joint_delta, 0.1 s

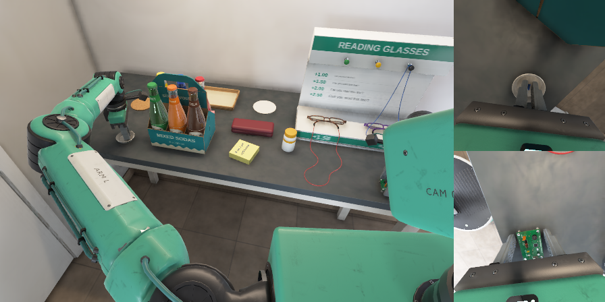R joints 92 53 -99 116 -92 83 -15, 514 -238 17, -1 0 -100, 98 -20 -1, 57. L joints 100 50 -121 47 111 -78 96, 701 610 20, 0 0 -100, -97 -23 0, 8. Torso joints 505. Camera -21 204 642, 72 4 -69, 5 -100 -1

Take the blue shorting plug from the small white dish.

L496500501500500503500501
